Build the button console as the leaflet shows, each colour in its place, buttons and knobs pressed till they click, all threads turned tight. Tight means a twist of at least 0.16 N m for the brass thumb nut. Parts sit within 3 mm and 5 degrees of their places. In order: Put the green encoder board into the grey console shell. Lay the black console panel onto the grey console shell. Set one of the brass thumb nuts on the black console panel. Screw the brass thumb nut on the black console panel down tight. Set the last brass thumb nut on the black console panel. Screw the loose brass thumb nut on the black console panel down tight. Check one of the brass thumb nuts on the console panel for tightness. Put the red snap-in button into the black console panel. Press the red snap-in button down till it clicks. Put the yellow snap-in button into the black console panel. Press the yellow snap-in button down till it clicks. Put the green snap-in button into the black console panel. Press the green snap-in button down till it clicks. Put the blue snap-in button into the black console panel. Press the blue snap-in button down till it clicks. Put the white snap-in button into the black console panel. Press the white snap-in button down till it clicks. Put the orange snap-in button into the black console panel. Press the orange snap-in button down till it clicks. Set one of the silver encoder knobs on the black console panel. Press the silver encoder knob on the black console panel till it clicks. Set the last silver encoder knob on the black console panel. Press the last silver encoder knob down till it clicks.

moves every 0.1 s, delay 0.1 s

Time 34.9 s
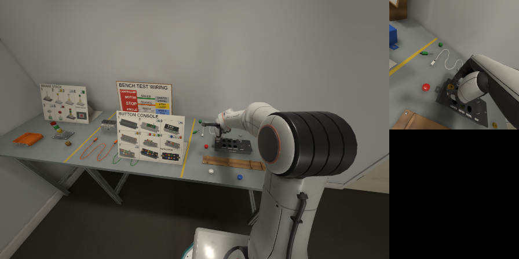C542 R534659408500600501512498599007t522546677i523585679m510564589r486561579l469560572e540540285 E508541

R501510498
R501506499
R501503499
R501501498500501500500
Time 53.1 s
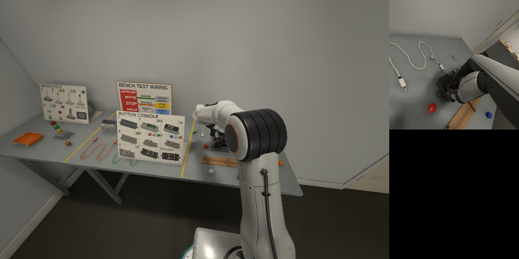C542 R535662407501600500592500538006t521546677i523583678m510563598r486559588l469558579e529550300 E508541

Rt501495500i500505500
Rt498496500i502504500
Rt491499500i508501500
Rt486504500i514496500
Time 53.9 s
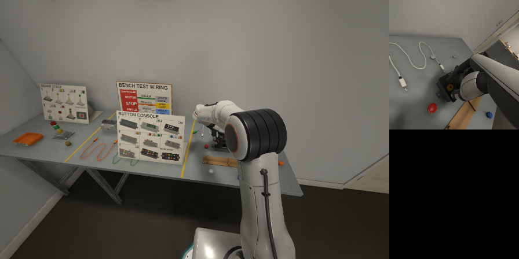C542 R535662407500600500592499538002t505549678i539580679m510563598r486559588l469558579e529550300 E508541

Rt509511498i494489496
Rt509505499i495492497
Ri495492497
Rt510504499i495493497
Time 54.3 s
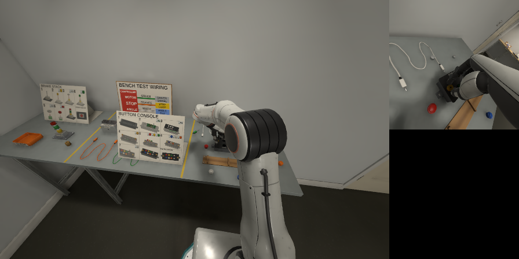C542 R535662407501600500592499538000t509553677i536578678m510563598r486559588l469558579e529550300 E508541

Rt510505499i494493497
Rt511506498i493492496
Rt511507497i493492496
Rt511508497i494491496
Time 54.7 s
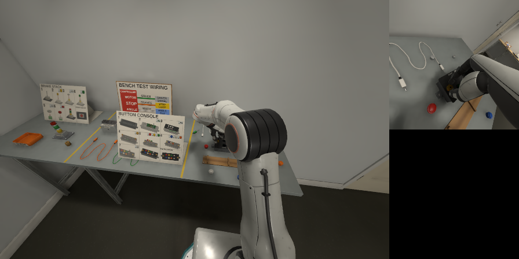C542 R535662407501600500592499538003t514548678i529582679m510563598r486559588l469558579e529550300 E508541

R500500499t510510497
Ri498490497
Rt503497500i498502500
Rt502494500i499505500
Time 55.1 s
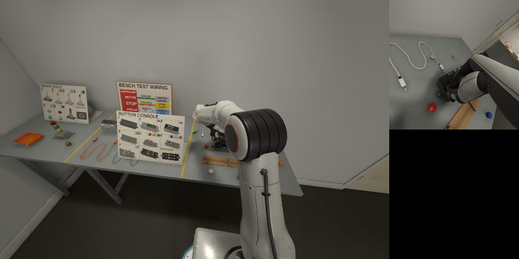C542 R535662407501600500592499538006t521546677i523583678m510563598r486559588l469558579e529550300 E508541

Rt501494500i501505500
Rt495497500i506502500
Rt488502500i512498500
Rt484507500i514494500
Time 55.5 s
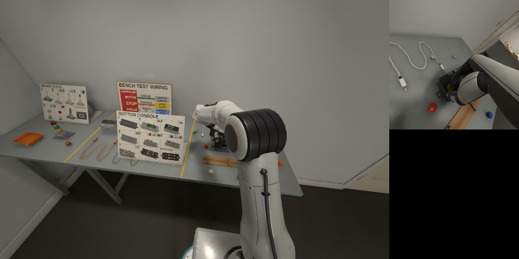C542 R534663407500600500592499538014t519541677i526588678m510563598r486559588l469558579e529550300 E508541

Rt488509500i511492500
Rt496509499i504492499
Rt504510499i497490498
Rt509511499i494489497
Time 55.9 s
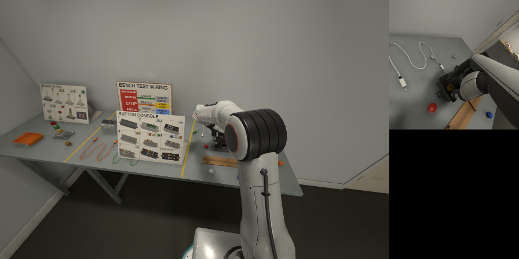C542 R534663407500600500592499538000t506551677i539579678m510563598r486559588l469558579e529550300 E508541

Rt509506500i494491498
Rt509505500
Rt509505499i495492497
Rt510505498i495492496
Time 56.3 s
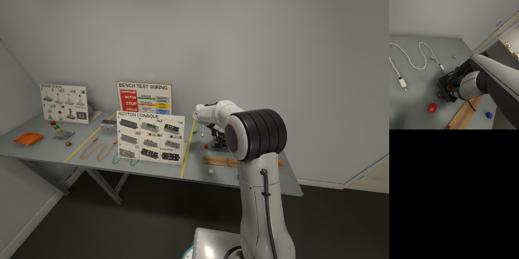C542 R535662407500600500592499538000t510552678i536579679m510563598r486559588l469558579e529550300 E508541

Rt511505498i494492496
Rt511506498i493492496
Rt511507498i493491496
Rt511509497i495490496
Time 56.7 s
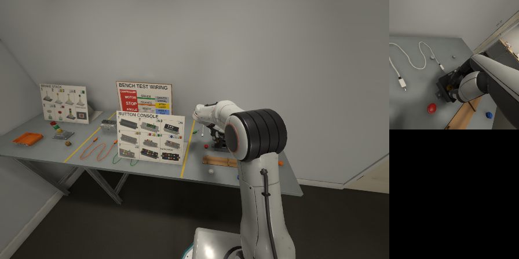C542 R535662407501600500592499538004t515548677i528582679m510563598r486559588l469558579e529550300 E508541

Rt510510497i497490496
Rt504498500i497501500
Rt503495500i499504500
Rt502495500i500505500
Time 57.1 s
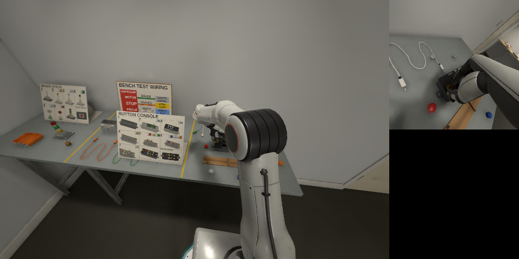C542 R535662407501600500592499538008t521545677i522584678m510563598r486559588l469558579e529550300 E508541

Rt498496500i504503500
Rt490500500i509500500
Rt485505500i514496500
R501499499t485508500i513493500
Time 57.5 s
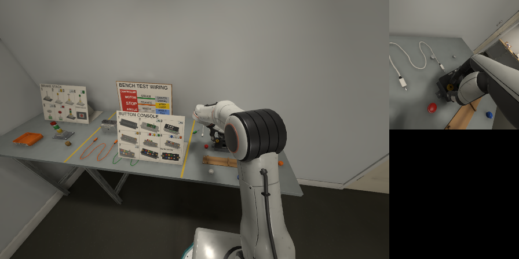C542 R534663407500600500592499538013t516541677i529587678m510563598r486559588l469558579e529550300 E508541

Rt493509500i507492500
Rt501510499i499491498
Rt508511499i495489497
Rt509510499i494489497
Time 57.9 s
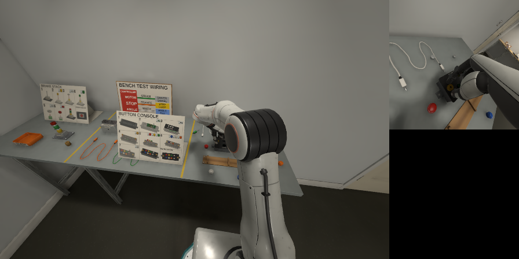C542 R535663407501600500592499538000t507553677i538579678m510563598r486559588l469558579e529550300 E508541

Rt509505500i495492498
Rt509505499i495492497
Rt510504499i495492497
Rt511505498i494492496
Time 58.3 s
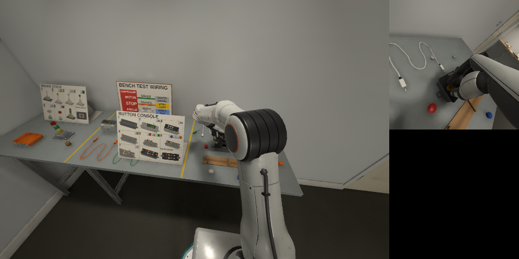C542 R535662407501600500592499538000t510552677i535579679m510563598r486559588l469558579e529550300 E508541

Rt511506498i493492496
Rt512507498i493491496
Rt511508497i494490496
Rt510510497
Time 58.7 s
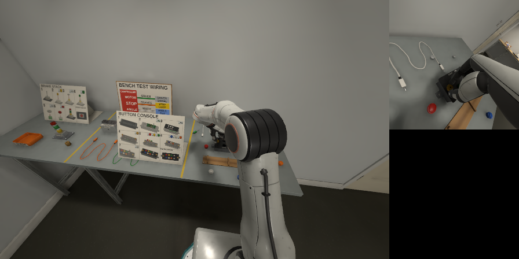C542 R535663407501600500592499538005t516547678i527583679m510563598r486559588l469558579e529550300 E508541

Rt508511497
Rt503497500i499502500
Rt501495500i499505500
Rt499495500i501505500
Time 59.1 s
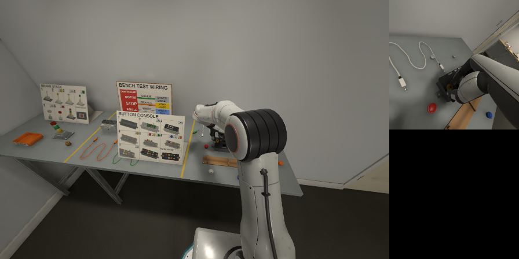C542 R535663407501600500592499538009t522544677i523585679m510563598r486559588l469558579e529550300 E508541

Rt493498500i507502500
Rt487503500i513497500
Rt484507500i514493500
Rt489508500i509492500
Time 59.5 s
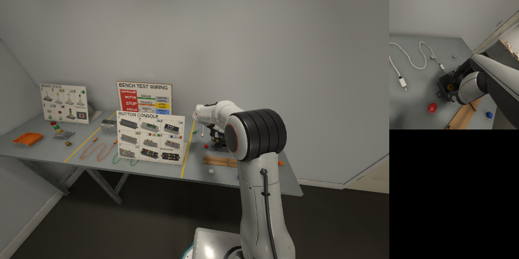C542 R534663407500600500592499538011t512543678i533586679m510563598r486559588l469558579e529550300 E508541

Rt498509500i502492499
Rt506511499i496490497
Rt509512498i494488496
Rt509506499i495491497
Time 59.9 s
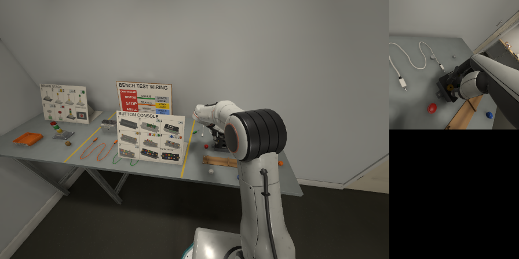C542 R535663407501600500592499538000t508553677i538579678m510563598r486559588l469558579e529550300 E508541

Rt509504499i495492497
Rt510504499i495492497
Rt510505499i494492497
Rt511506498i494492496
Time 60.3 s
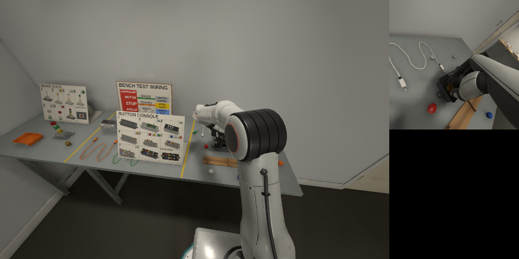C542 R535663407501600500592499538000t511551677i534580679m510563598r486559588l469558579e529550300 E508541

Rt511507498i493491496
Rt511508497i494491496
Rt510509497i495490496
Rt509511497
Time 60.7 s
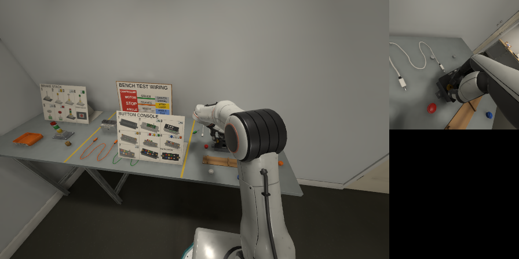C542 R535663407501600500592499538006t518546677i526583678m510563598r486559588l469558579e529550300 E508541

Rt503498500i497501500
Rt502495500i499504500
Rt500495500i500505500
Rt496497500i505503500
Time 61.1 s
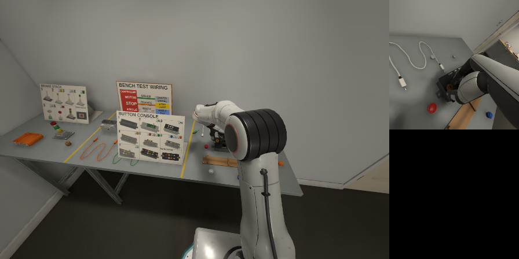C542 R535663407500600500592499538011t522543677i522586678m510563598r486559588l469558579e529550300 E508541

Rt489501500i511499500
Rt485506500i515495500
Rt486508500i512493500
Rt494509500i505492500
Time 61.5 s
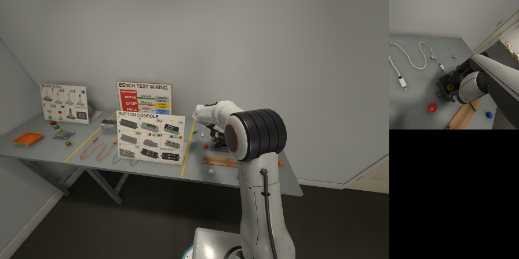C542 R534663407500600500592499538008t509544678i536584678m510563598r486559588l469558579e529550300 E508541

Rt503510499i498490498
Rt509511499i494488497
Rt510507499i494491497
hold
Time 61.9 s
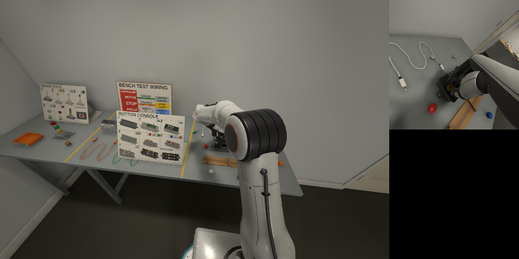C542 R535663407500600500592499538000t508553677i537578678m510563598r486559588l469558579e529550300 E508541

Rt509504499i495493497
Rt510505499i495493497
Rt511505498i494492496
Rt511506498i493492496
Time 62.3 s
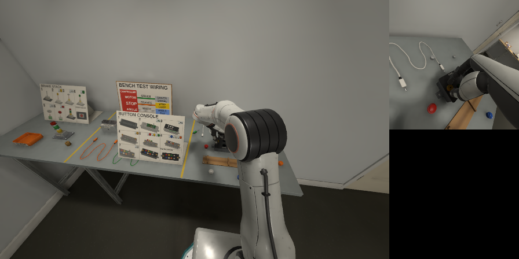C542 R535662407501600500592499538001t511550677i533581679m510563598r486559588l469558579e529550300 E508541

Rt512507497i494491496
R500500499t511509497i495490496
Rt509510497i496490497
Rt504499500i497501500
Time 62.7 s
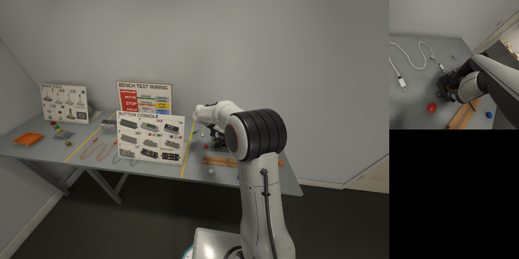C542 R535663407501600500592499538006t520546677i525583678m510563598r486559588l469558579e529550300 E508541

Rt503496500i499503500
Rt502495500i500505500
Rt498496500i502503500
Rt491499500i508501500
